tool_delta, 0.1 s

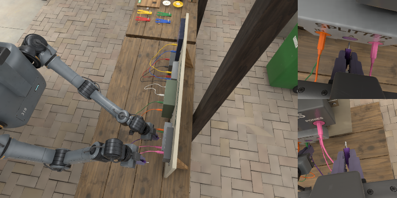R -37 892 144, 50 86 -8, -16 0 -99, 11. L 38 1059 309, 49 87 -8, -16 0 -99, 12. Base. Camera 1242, 0 88 48, 100 0 0

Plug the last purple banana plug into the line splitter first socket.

R500500500500500500489 L508500503500500500489
